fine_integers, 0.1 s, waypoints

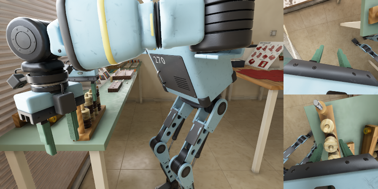R 504 7 903, 0 -1 -100, 89 -45 0, 54. L 602 301 911, 1 0 -100, -84 -54 -1, 46. Base. Camera 580 646 1109, -43 -85 -32, -88 47 -5
50438,673,90324,26724,16364,-132,5357,60213,30118,91086,-27558,14997,-90,4570,0,0,0

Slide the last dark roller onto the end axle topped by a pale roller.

50422,-122,93181,26767,16324,-84,5357,60230,30099,91076,-27539,14986,8,4570,6,31,3
